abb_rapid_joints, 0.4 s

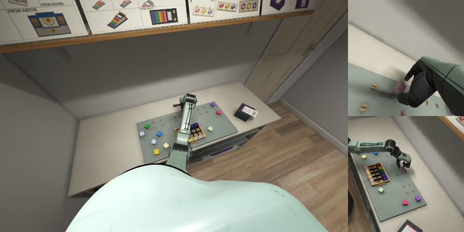R joints 40 31 76 11 -71 -18, 645 -402 71, 0 -1 -100, 93 -38 0, 26, tips 19 25 148, 20 88 150, 8 53 90, -13 48 80. Torso joints 654. Base. Camera 96 -35 826, 54 -28 -79, -46 -89 0
MoveAbsJ [39.9,30.8,75.9,10.7,-71.2,-18.2], vmax, fine, tool0;
g_MoveTo 26.2;
Set_thumb [19.2,24.9,148.4];
Set_index [19.7,87.7,150.2];
Set_middle [8.3,52.8,89.7];
Set_ring [-13.3,48.4,79.6];
Set_torso [653.7];
Set_base [0.0,0.0,0.0];

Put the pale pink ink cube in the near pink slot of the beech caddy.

MoveAbsJ [40.0,30.5,73.5,11.4,-68.6,-18.7], vmax, fine, tool0;
g_MoveTo 24.2;
Set_thumb [19.2,26.9,148.4];
Set_index [19.7,84.7,150.2];
Set_middle [8.2,52.9,89.9];
Set_ring [-13.4,48.0,79.0];
Set_base [-0.1,0.0,0.0];
